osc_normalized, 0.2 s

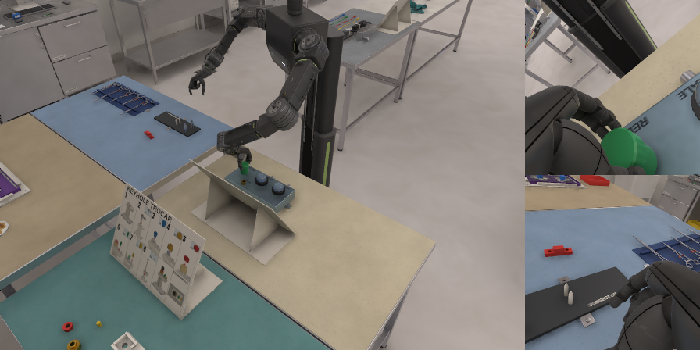R 439 -331 221, 22 41 -88, 88 -47 0, 32, tips 13 8 104, 13 70 105, 5 37 62, -8 34 55, -18 33 50. L 377 186 99, 0 0 -100, 85 53 0, 40, tips 19 -12 105, 19 -65 105, 4 -65 105, -8 -36 47, -18 -35 43. Base. Camera 799 1450 1154, -29 -71 -64, -92 39 -2

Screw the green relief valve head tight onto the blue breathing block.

[0.001, -0.002, -0.001, 0.000, 0.000, 0.000, 0.20, 0.000, 0.000, 0.000, 0.000, 0.000, 0.000, 0.000, 0.000, 0.000, 0.000, 0.000, 0.000, 0.000, 0.000, 0.000, 0.003, -0.004, -0.003, 0.010, -0.002, 0.079, -0.06, 0.001, 0.010, 0.002, 0.000, -0.008, 0.000, -0.001, -0.009, 0.002, 0.000, 0.000, 0.000, 0.000, 0.000, 0.000, 0.000, 0.000, 0.000]
